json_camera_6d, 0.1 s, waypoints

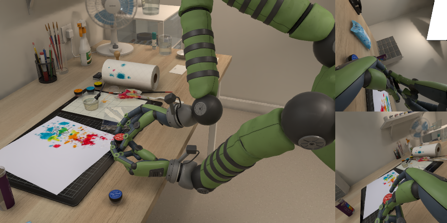R -125 71 916, -78 62 5, -36 -52 77, 31, tips 15 8 146, 15 73 144, 6 35 78. L -127 82 931, -68 -57 46, 71 -38 59, 19, tips 16 -17 147, 15 -64 144, 6 -37 67. Camera 646, 1 -87 -50
{"right": {"position": [-0.125, 0.071, 0.916], "rotation": [-0.507, -0.584, -0.634, -0.365, -0.521, 0.772], "gripper": 0.031, "thumb": [0.015, 0.008, 0.146], "index": [0.015, 0.073, 0.144], "middle": [0.006, 0.035, 0.078]}, "left": {"position": [-0.127, 0.082, 0.931], "rotation": [0.160, -0.732, -0.662, 0.715, -0.377, 0.589], "gripper": 0.019, "thumb": [0.016, -0.017, 0.147], "index": [0.015, -0.064, 0.144], "middle": [0.006, -0.037, 0.067]}}

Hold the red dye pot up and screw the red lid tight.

{"right": {"position": [-0.125, 0.070, 0.917], "rotation": [-0.411, -0.513, -0.754, -0.621, -0.447, 0.643], "gripper": 0.031, "thumb": [0.015, 0.008, 0.146], "index": [0.015, 0.073, 0.144], "middle": [0.007, 0.035, 0.080]}, "left": {"position": [-0.127, 0.082, 0.930], "rotation": [0.152, -0.728, -0.669, 0.714, -0.387, 0.583], "gripper": 0.005, "thumb": [0.016, -0.025, 0.147], "index": [0.016, -0.052, 0.141], "middle": [0.007, -0.037, 0.067]}}
